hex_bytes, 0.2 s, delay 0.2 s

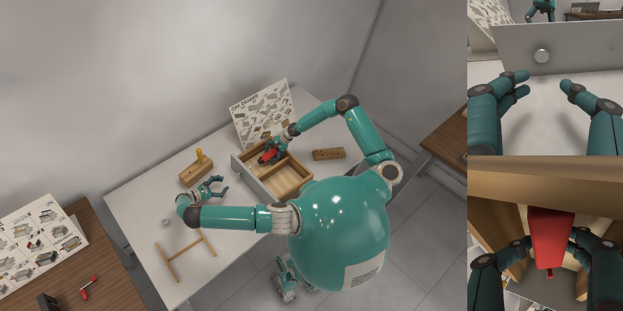R 176 1334 1002, -49 87 0, 59 33 -73, 35, tips 0 -22 142, 12 30 148, -12 30 148. L -74 1335 813, 82 21 53, 52 8 -85, 40, tips 0 29 144, 12 -29 146, -12 -29 146. Base. Camera 1403, -1 80 60, 100 2 0

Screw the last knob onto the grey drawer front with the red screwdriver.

800800800800800800D898008008008008008008008008006FC86B5D66A95DA95AA29800800800800800800800800800800800800
